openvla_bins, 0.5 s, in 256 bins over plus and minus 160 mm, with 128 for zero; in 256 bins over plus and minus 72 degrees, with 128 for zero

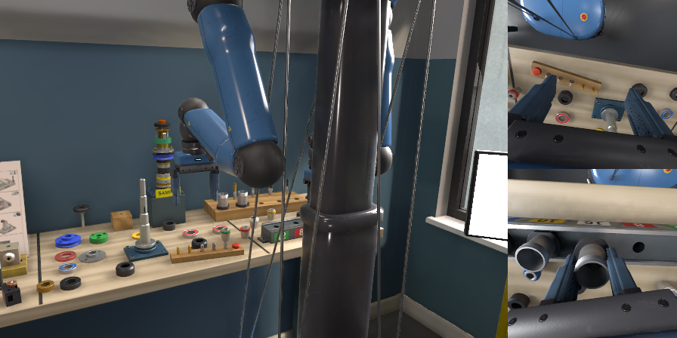R 219 120 1413, -2 97 23, -75 14 -65, 40. L -155 75 1064, -2 97 23, -89 9 -45, 94. Base. Camera 548, 2 -97 -24

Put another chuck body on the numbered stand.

127 152 134 128 128 128 81 128 128 128 128 128 128 255 128 128 128
